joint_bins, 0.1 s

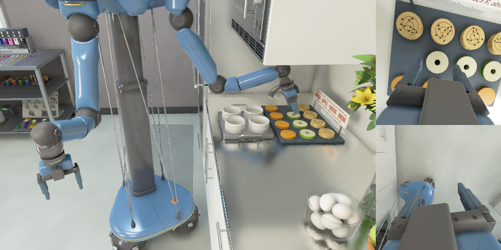R joints 29 15 102 1 -117 -29, 474 -426 45, 0 0 -100, 0 -100 0, 94. L joints 55 25 88 -2 -89 8, 422 698 67, 19 36 -91, 89 -46 0, 78. Torso joints 750. Base. Camera 1266 -356 680, -77 40 -50, 46 89 -1

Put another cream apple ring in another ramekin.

128 128 128 128 128 128 255 128 130 125 128 130 128 210 128 128 128 128
